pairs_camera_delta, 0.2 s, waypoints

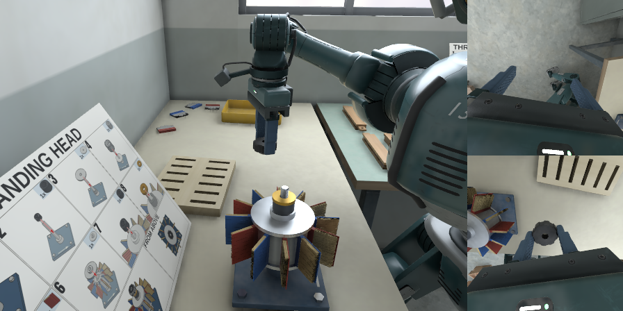R 63 -26 670, 0 89 46, -24 -45 86, 46. L 486 281 59, 0 89 45, -90 -19 39, 110. Base. Camera 449, 0 -89 -45

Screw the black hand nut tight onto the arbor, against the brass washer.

R: position x=+1 y=-9 z=-60 rotation rx=-0.1 ry=-11.4 rz=-6.1 grip=-14 | L: position x=+0 y=+0 z=+0 | base forward=+0 left=+0 turn_left=+0.0
